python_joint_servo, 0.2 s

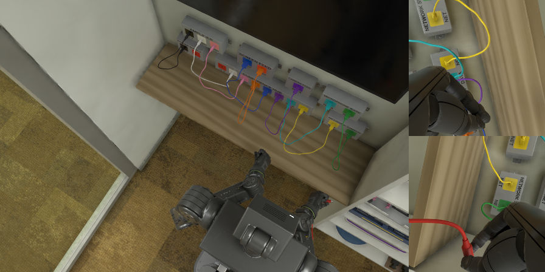R joints -16 18 -35 126 -48 -67 -7, 389 -167 971, 43 -69 -58, 85 53 0, 1, tips 14 29 104, 14 48 106, 6 38 53, -8 36 47, -18 35 43. L joints -12 16 -33 123 -45 -66 -9, 417 169 971, 43 70 -57, -85 53 0, 0, tips 7 -38 104, 17 -38 104, 5 -37 62, -8 -34 55, -18 -32 50. Torso joints 880. Base. Camera -33 19 2504, 25 24 -94, 53 -84 -7
right.servo_j([-0.285, 0.308, -0.617, 2.207, -0.836, -1.168, -0.118])
right.gripper.move(0.001)
right.move_thumb(0.014, 0.029, 0.104)
right.move_index(0.014, 0.048, 0.106)
right.move_middle(0.006, 0.038, 0.053)
right.move_ring(-0.008, 0.036, 0.047)
right.move_little(-0.018, 0.035, 0.043)
left.servo_j([-0.214, 0.276, -0.582, 2.144, -0.787, -1.149, -0.155])
left.gripper.move(0.000)
left.move_thumb(0.007, -0.038, 0.104)
left.move_index(0.017, -0.038, 0.104)
left.move_middle(0.005, -0.037, 0.062)
left.move_ring(-0.008, -0.034, 0.055)
left.move_little(-0.018, -0.032, 0.050)
torso.move(0.880)
base.move(0.000, 0.000, 0.000)

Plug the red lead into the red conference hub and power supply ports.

right.gripper.move(0.000)
right.move_thumb(0.015, 0.045, 0.099)
right.move_index(0.016, 0.032, 0.100)
right.move_little(-0.018, 0.034, 0.044)
left.move_thumb(0.010, -0.036, 0.105)
left.move_index(0.017, -0.043, 0.105)
left.move_middle(0.005, -0.037, 0.061)
